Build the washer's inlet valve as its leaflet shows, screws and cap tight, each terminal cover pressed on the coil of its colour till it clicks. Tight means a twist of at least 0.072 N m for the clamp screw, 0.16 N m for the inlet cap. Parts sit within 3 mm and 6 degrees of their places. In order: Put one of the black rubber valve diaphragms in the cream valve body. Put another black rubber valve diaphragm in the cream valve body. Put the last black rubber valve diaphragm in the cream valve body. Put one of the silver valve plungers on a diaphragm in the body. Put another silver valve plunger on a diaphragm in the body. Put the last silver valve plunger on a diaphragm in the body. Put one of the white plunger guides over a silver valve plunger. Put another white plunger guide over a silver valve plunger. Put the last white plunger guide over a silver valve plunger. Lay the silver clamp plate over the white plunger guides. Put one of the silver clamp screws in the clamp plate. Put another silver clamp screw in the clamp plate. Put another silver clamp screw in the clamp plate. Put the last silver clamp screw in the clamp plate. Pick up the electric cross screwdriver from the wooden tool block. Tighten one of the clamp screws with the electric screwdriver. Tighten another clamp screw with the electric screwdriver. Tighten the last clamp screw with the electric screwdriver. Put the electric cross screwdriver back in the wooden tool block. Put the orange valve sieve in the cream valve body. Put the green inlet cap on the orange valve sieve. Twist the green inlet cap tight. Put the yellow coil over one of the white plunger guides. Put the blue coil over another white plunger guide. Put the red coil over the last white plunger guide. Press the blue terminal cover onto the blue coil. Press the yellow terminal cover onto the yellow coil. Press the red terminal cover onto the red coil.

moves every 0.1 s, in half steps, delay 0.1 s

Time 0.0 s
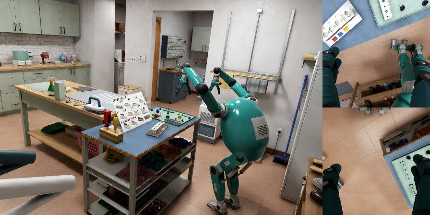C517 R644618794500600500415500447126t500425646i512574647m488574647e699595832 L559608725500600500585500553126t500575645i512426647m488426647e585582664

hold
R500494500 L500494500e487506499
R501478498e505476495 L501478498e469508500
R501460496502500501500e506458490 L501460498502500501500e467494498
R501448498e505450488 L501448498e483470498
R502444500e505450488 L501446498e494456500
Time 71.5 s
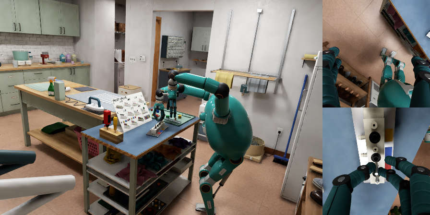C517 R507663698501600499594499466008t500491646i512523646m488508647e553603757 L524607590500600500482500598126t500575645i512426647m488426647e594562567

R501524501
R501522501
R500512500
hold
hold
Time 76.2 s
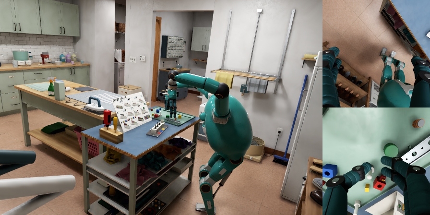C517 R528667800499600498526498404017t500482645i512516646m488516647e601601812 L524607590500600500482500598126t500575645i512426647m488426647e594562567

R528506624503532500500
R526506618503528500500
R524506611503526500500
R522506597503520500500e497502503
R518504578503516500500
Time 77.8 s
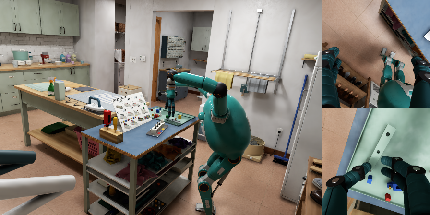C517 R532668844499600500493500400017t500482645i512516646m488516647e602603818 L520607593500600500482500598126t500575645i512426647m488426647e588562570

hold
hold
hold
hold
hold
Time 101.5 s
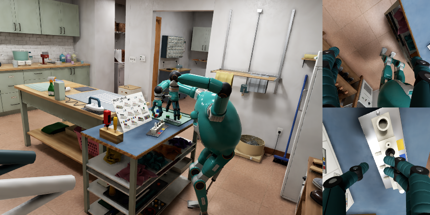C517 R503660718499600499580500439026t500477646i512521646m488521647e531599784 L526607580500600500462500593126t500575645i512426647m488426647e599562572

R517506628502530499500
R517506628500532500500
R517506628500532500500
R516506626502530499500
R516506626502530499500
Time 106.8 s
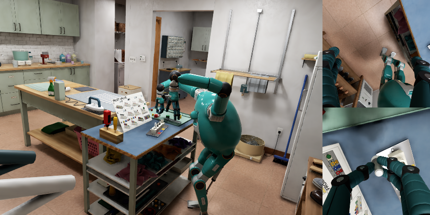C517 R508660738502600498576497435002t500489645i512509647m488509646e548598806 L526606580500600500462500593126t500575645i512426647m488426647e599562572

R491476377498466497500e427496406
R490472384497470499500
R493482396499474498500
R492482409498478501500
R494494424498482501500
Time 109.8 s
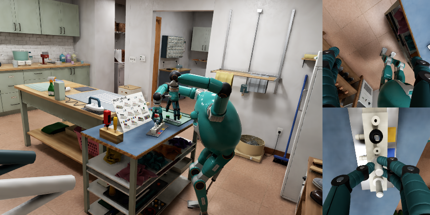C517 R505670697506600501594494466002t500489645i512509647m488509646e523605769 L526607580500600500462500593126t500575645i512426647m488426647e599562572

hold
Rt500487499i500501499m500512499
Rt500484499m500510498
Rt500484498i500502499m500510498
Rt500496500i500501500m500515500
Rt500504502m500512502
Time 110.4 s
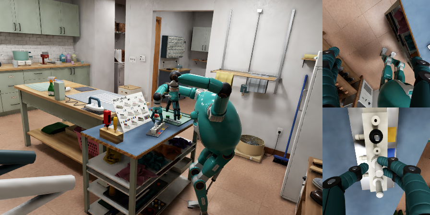C517 R505670697506600501594494466021t500475644i512510646m488518644e523605769 L526607580500600500462500593126t500575645i512426647m488426647e599562572

Rt500507502i500499501m500508502
hold
hold
hold
hold
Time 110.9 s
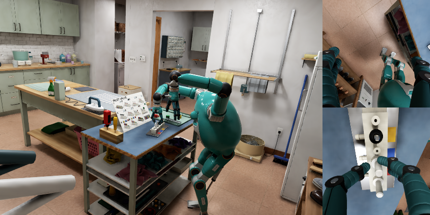C517 R505670697506600501594494467022t500480646i512510647m488530646e523605769 L526607580500600500462500593126t500575645i512426647m488426647e599562572

R500472500t500497500i500512500m500492500
R500440500500502500500
R500408500500508500500m500493500e509446499
R503392505500514500500i500504500
R509388527501520502500
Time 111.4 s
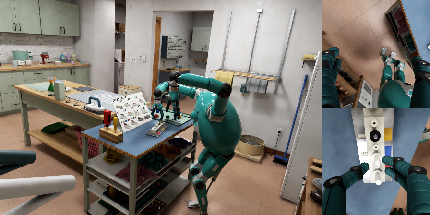C517 R505659697506600501593494464026t500478646i512520647m488523646e524599769 L526607580500600500462500593126t500575645i512426647m488426647e599562572

R517400555500524500500
R526432589500526500500
R533470616500526500500e558482607
R538492627500528500500e572494615
R538498627500528500500e584498611
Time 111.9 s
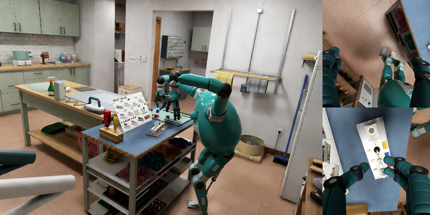C517 R509638712505600500585496447026t500478646i512521647m488521646e534589785 L526607580500600500462500593126t500575645i512426647m488426647e599562572

R536502625500530500500e592502601
R535502626500530500500e602500590
R527500629503530501500
R512500628503532501500
R478500621502532499500
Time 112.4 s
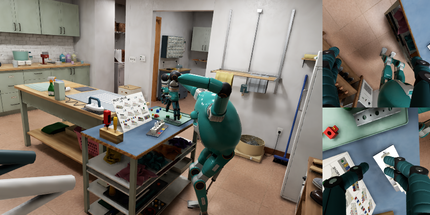C517 R519637750503600498565497424026t500478646i512521647m488521646e560589812 L526607580500600500462500593126t500575645i512426647m488426647e599562572

R441500611500532500500
R413502595503532501500
R397500584504532502500
R390500577504530502500
R391500575504530502500e441506468
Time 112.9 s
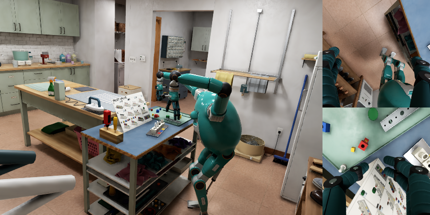C517 R503637778502600498539497408026t500478646i512521647m488521646e566592816 L526607580500600500462500593126t500575645i512426647m488426647e599562572

R393502574504528502500e430504458
R394502572502528503500e428506450
R401528565502526503500
R413556557504526502500
R443584537504524502500
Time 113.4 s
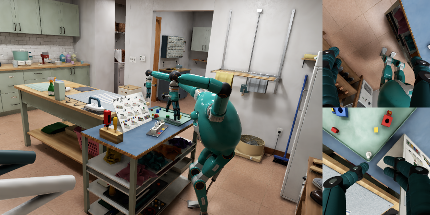C517 R475639798501600498514497401026t500478646i512521647m488521646e548594805 L526607580500600500462500593126t500575645i512426647m488426647e599562572

R470598516504520502500
R489596505504516502500
R497584499502514503500
R499566498501510502500
R499550498e500512500
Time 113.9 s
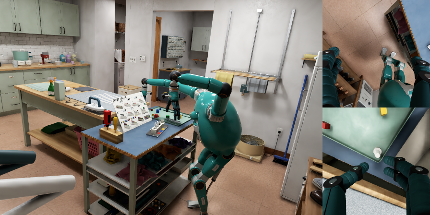C517 R467663803500600500496500400026t500478646i512521647m488521646e542605802 L526607580500600500462500593126t500575645i512426647m488426647e599562572

R499528498500502500500e499504498
hold
hold
hold
hold
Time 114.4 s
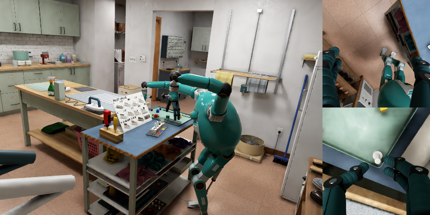C517 R467670803500600500493500400026t500478646i512521647m488521646e542607802 L526607580500600500462500593126t500575645i512426647m488426647e599562572

hold
R498518501
R498536501
R500544500
R500538500
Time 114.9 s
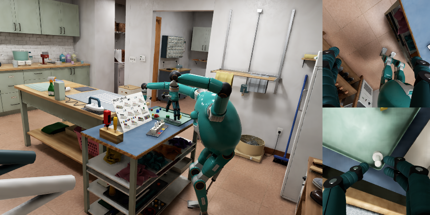C517 R467675803500600500493500400026t500478646i512521647m488521646e541609802 L526607580500600500462500593126t500575645i512426647m488426647e599562572

R499532498
R499524498
R500514500
hold
R500500500
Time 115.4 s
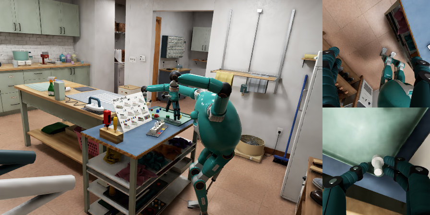C517 R467681803500600500493500400026t500478646i512521647m488521646e541613802 L526607580500600500462500593126t500575645i512426647m488426647e599562572

hold
Rt500509500i500492500m500490501
Rt500512500i500489500m500488501
Rm500490500
hold
hold
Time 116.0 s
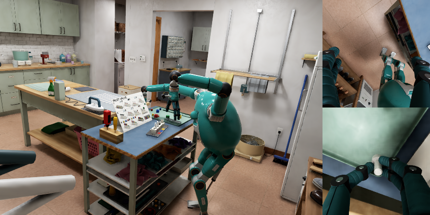C517 R467681803500600500493500400006t500488646i512512647m488511647e541613802 L526607580500600500462500593126t500575645i512426647m488426647e599562572

Ri500497499m500498499
Rt500502499i500496499m500497499
Rt500503498i500495498m500497498
Ri500495498m500496498
Rt500504498i500495498
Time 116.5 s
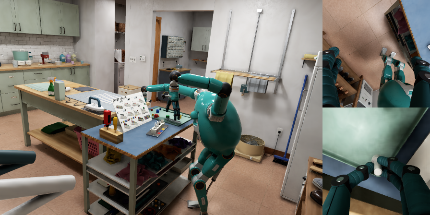C517 R467681803500600500493500400003t500489645i512509647m488509646e541613802 L526607580500600500462500593126t500575645i512426647m488426647e599562572

hold
Rt500505499i500497499m500498500
hold
R500496500
R503476498500498500500
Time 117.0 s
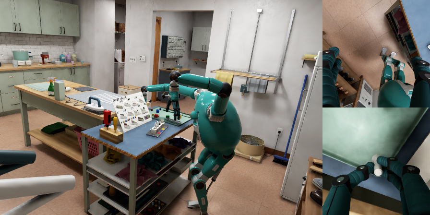C517 R467681803500600500493500400003t500489646i512509646m488510647e541613802 L526607580500600500462500593126t500575645i512426647m488426647e599562572

R512454493500496500500
R540452478500488500500
R572460461500480500500
R596470451497472499500e576458556
R607478444497468499500
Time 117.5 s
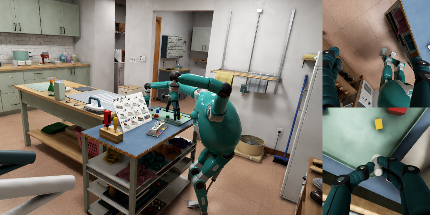C517 R478671797499600500504500400003t500490646i512509647m488510647e549606809 L526607580500600500462500593126t500575645i512426647m488426647e599562572

R611482440496466498500
R611480440496462498500
R611480440498460497500
R610480438498460497500
R598480426496460498500
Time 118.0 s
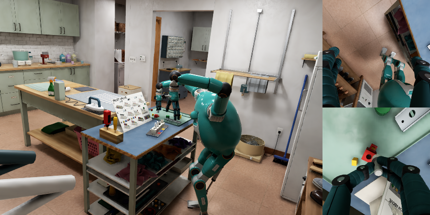C517 R507665782500600499538499407003t500490646i512509647m488510647e570598820 L526607580500600500462500593126t500575645i512426647m488426647e599562572

R581478411496458498500
R545478393498458497500
R507478381498458497500e419502467
R483480377498458497500
R473480378499460498500
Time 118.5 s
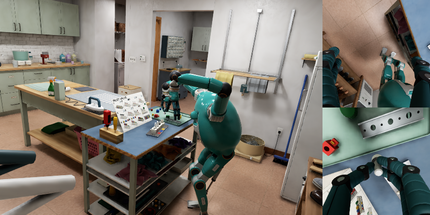C517 R520659755502600498570497428003t500490646i512509647m488510647e567596818 L526607580500600500462500593126t500575645i512426647m488426647e599562572

R470480378499462498500
R469480380499464498500
R472484388497468499500e419498416
R474486399497474499500
R477490413500478500500
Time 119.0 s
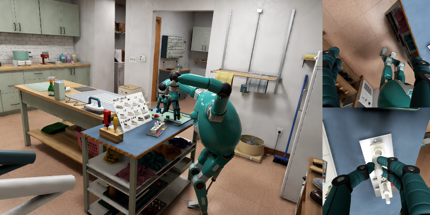C517 R513654724504600498589496455003t500490646i512509647m488510647e540597797 L526607580500600500462500593126t500575645i512426647m488426647e599562572

R482500429500482500500
R486512450498488501500
R491522470498492501500
R496518486
hold
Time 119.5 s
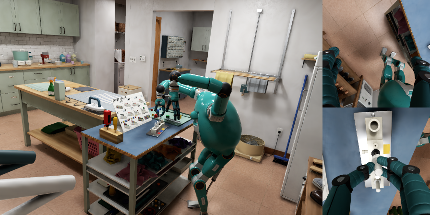C517 R510656709505600499594495466003t500490646i512509647m488510647e529599782 L526607580500600500462500593126t500575645i512426647m488426647e599562572

hold
hold
hold
R501522502498498504500
R499542503498498508500
R499548503
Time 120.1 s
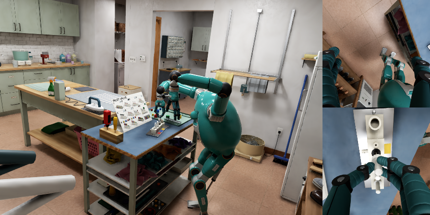C517 R510660709503600497594497467003t500490646i512509647m488510647e529600782 L526607580500600500462500593126t500575645i512426647m488426647e599562572

R500536500
R501522497
hold
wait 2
R501502502
R501504502500502500500
